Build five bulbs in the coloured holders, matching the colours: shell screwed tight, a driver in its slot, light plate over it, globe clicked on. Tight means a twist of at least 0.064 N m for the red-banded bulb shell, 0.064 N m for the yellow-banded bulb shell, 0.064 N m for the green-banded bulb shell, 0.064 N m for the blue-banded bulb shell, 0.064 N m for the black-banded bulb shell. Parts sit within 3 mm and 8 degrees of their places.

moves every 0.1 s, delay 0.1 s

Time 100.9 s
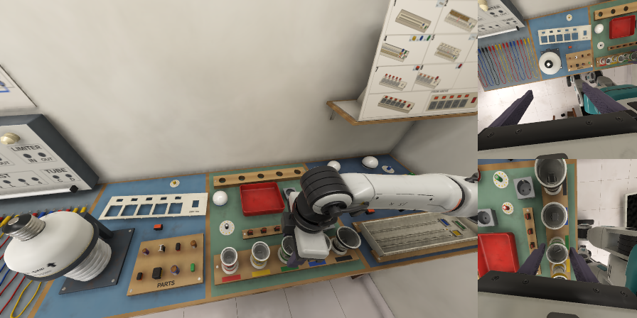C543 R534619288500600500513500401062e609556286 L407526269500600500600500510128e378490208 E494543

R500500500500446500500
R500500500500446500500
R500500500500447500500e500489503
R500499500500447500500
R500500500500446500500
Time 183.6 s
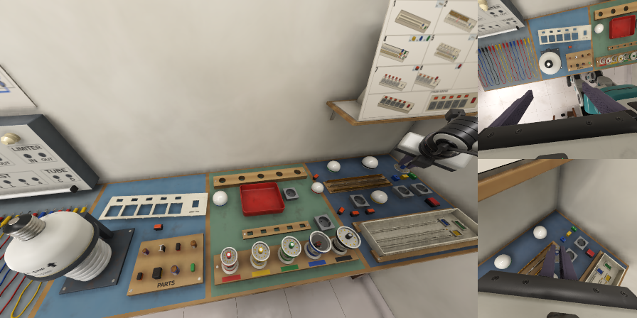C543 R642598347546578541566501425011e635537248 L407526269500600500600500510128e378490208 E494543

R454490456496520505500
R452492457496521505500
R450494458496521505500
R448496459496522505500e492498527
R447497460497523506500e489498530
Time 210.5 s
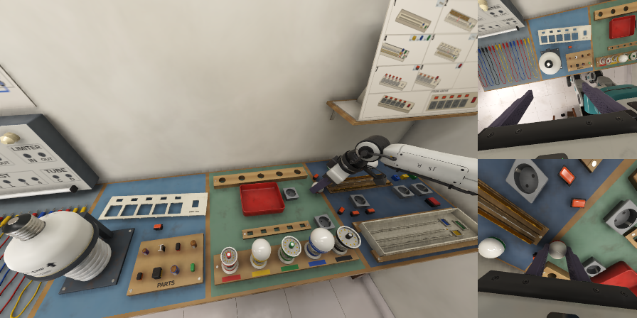C543 R578633350482596523421500438043e624547271 L407525269500600500600500510128e378490208 E494543

R498480498
R491466492500501500500
R482456486500502500500
R472456478499504500500
R464461472499507500500
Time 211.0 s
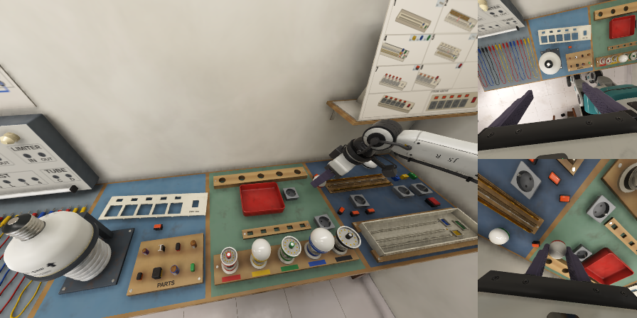C543 R572616346483595525420501440043e626543269 L407525269500600500600500510128e378490208 E494543

R460467469499508500500e498488505
R457472466499508501500
R455476464499509501500
R454480464499510500500
R453483464499509500500
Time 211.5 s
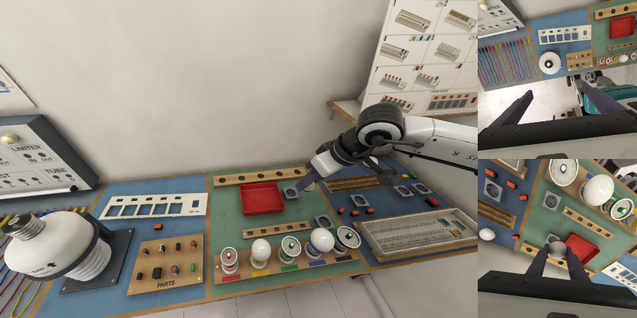C543 R546599325487595527410500456043e623537275 L407526269500600500600500510128e378490208 E494543

R452485463499509500500
R452488462499510500500
R452491462500510500500e454491541
R452494462500509501500e444491539
R452498462499509501500e436491535
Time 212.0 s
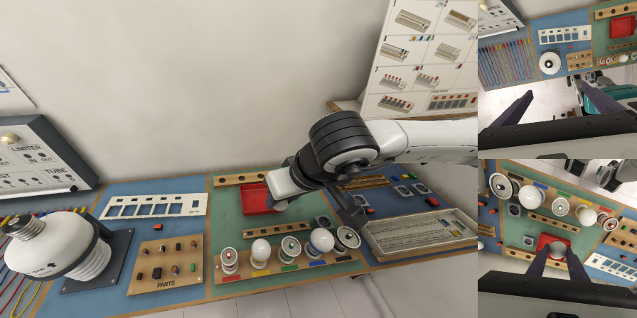C543 R520593305492595529404501473043e599534296 L407526269500600500600500510128e378490208 E494543

R452503462499509501500e430496530
R453508462499508500500e426502523
R456516465499506500500e430506514
R463524470500504501500
R477524482
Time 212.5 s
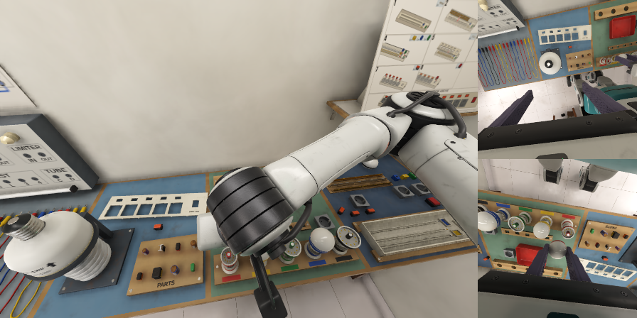C543 R496599285497595530401501486043e560534307 L407525269500600500600500510128e378490208 E494543

R490520492
R497512498
hold
R500500500
hold
hold
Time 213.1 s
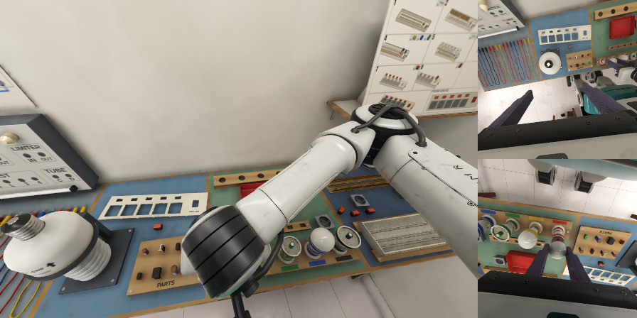C543 R493604283496595530401500486043e557538307 L407525269500600500600500510128e378490208 E494543

R501506501
R501511502
R501512502
R500511501
R500509500
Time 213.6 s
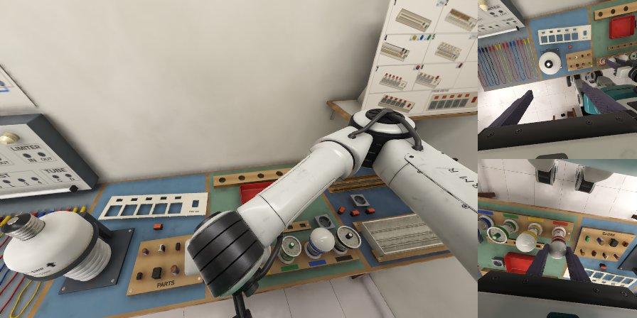C543 R493609284496595530401500486043e558540307 L407525269500600500600500510128e378490208 E494543

R500507500
R500505500
R500504500
hold
hold
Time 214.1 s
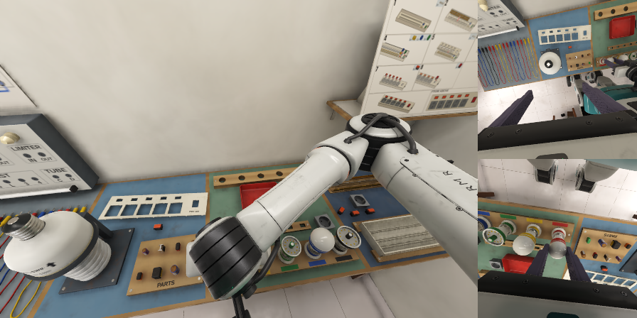C543 R493611284496595530401500486043e557542307 L407525269500600500600500510128e378490208 E494543

R500500500
R500499500
R500498500
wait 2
R500498500500500500514
R500498500500500500511
hold
R501499499
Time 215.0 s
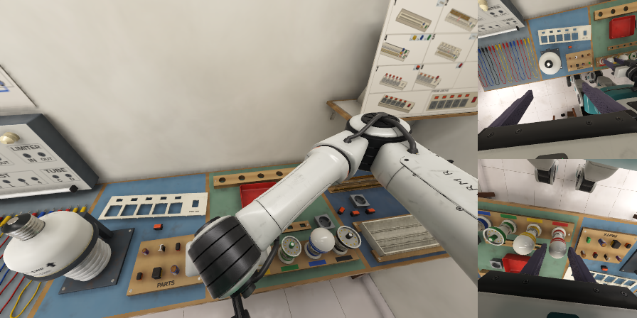C543 R493611284496595530401500486054e557541307 L407525269500600500600500510128e378490208 E494543

R500495499
R500487500
R502477500
R506469500499502500500e504479501
R519470502496510500500e518469499
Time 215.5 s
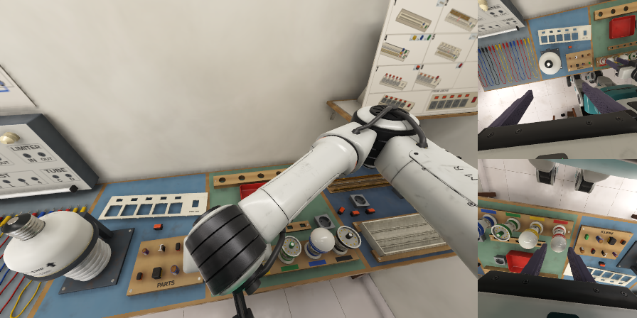C543 R494602284496596529401500487054e559536307 L407526269500600500600500510128e378490208 E494543

R539478504490521500500e542477496
R552486508485529501500
R556493514483534503500
R556499519482537505510
R554502523482538507500
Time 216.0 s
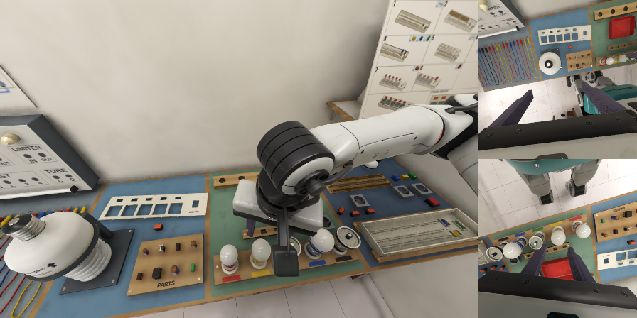C543 R518594289501600506406499535054e585532302 L407526269500600500600500510128e377490207 E494543

R551504527484538509500
R548505532487538511500
R546505536490538512500
R545506539493537513500
R544507542495537513500
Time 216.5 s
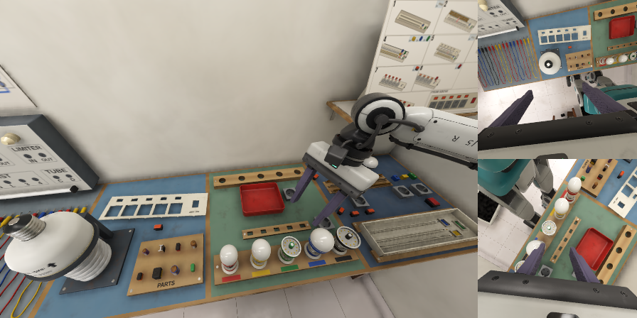C543 R545597306475596487455500589064e622539276 L407526269500600500600500510128e377490208 E494543

R543507545497537513500
R541508547499536512500
R541508549501535511500
R541509551503535510500
R541510552504535509500
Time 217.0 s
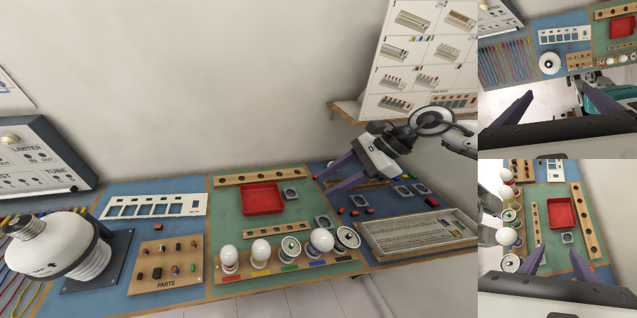C543 R571602335450585515529500596064e633540255 L407526269500600500600500510128e378490208 E494543

R541512552505534508500
R541513553505532506500
R540515553504531504500
R539517553504530503500e494506516
R536520551503527501500e491505521
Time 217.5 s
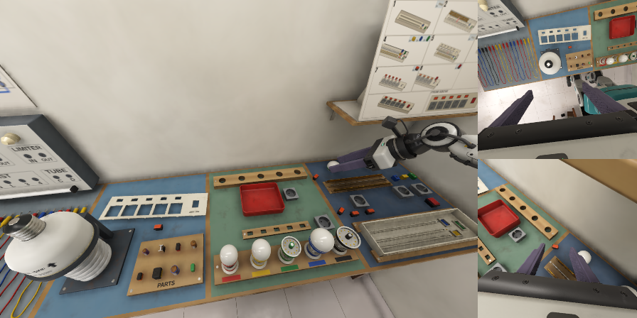C543 R593608361458578547576501565064e633542255 L407526269500600500600500510128e378490208 E494543

R533523548502523500500e487509527
R524524537501516499500e486512526
R512522522500508499500
R504514511
R499507503
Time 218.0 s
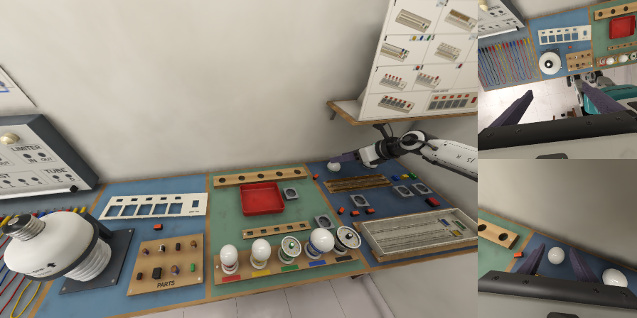C543 R607620380474577559592501539064e626547268 L407526269500600500600500510128e378490208 E494543

hold
hold
hold
hold
R500506500
R499513500
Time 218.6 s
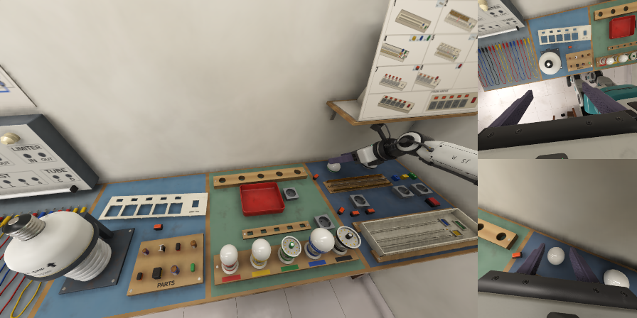C543 R607621380475577559592500539064e626548268 L407526269500600500600500510128e378490208 E494543

R499521500
R499523500
R500518500
R500510500
R500504501
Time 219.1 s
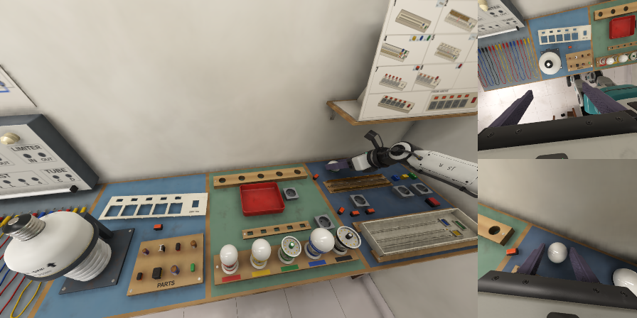C543 R607631380475577559592500539064e624552270 L407526269500600500600500510128e378490208 E494543

R500502500
hold
R500501500
hold
R500500500500500500478
hold
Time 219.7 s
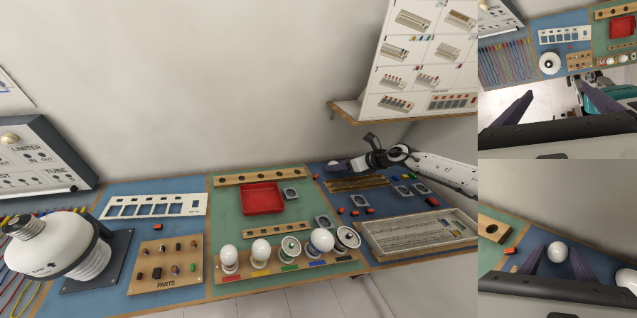C543 R606632380475577559592500539064e623552270 L407526269500600500600500510128e378490208 E494543

hold
hold
hold
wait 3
R500491500
R498480498
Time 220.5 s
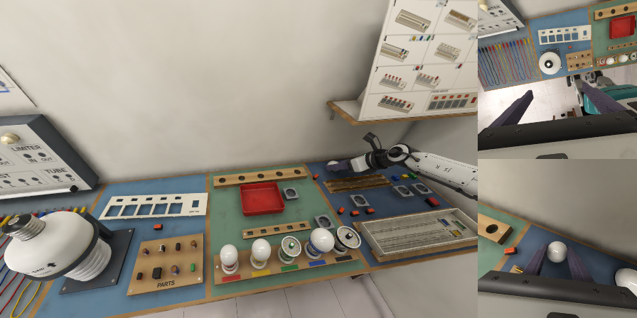C543 R606631380475577559592500539051e624552270 L407526269500600500600500510128e378490208 E494543

R491466491501502500500
R483457482502502501500
R473456473502498502500
R465461465502492502500
R460467460502484501500
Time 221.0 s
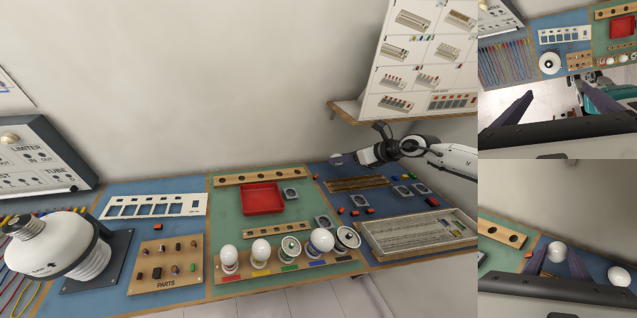C543 R597611371474574562592500540051e632541257 L407526269500600500600500510128e378490208 E494543

R458472457502478502500
R456476454501473502500
R454479451500469502500
R454482449500465501500
R455485447500463501500
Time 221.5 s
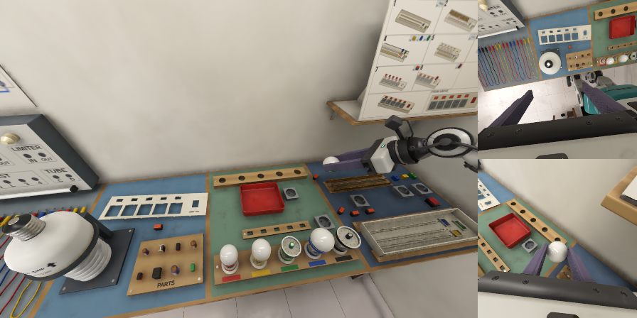C543 R576598348450572548569499572051e635538246 L407526269500600500600500510128e378490208 E494543

R455488446499462501500
R456490445499460500500
R458493443500459500500
R460496442500458499500
R461501442499458498500e488505535
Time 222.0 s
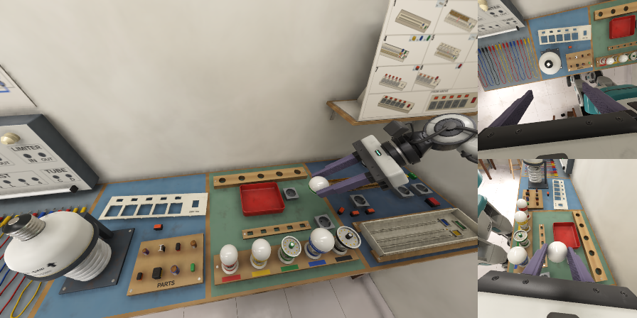C543 R551592315432573498496499600051e633539253 L407526269500600500600500510128e378490208 E494543

R464507444500461498500
R468516449501467498500
R473523457501475498500
R483523473501487499500
R493520489500496499500
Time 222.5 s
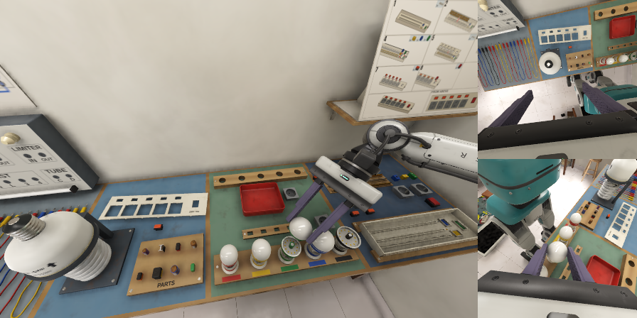C543 R533600288449576461439500579051e626544268 L407526269500600500600500510128e378490208 E494543

R498511497
R500503500500500500500
hold
R500500500
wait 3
R501506501
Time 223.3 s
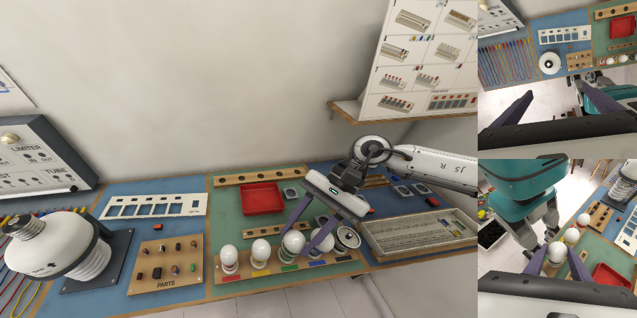C543 R532604287450577460438500579051e626545269 L407526269500600500600500510128e378490208 E494543

R501512502
R500513502
R500512501
R500509500
R500506500
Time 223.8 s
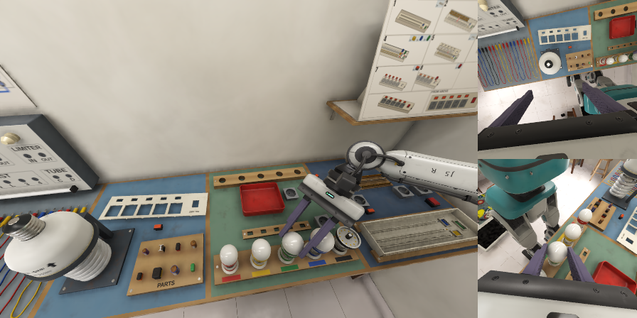C543 R532610287450576460438500579051e625547269 L407526269500600500600500510128e378490208 E494543

R500505500
R500505500
hold
hold
R500502500
R500499500
